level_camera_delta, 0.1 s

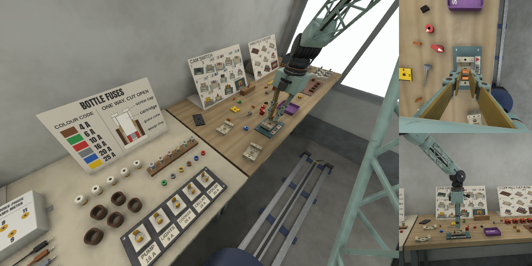R 414 514 628, -1 100 -1, 57 -1 -82, 22. Base. Camera 602, 0 72 69, 100 0 0

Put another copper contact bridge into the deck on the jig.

R508511508501487499495 B500500500
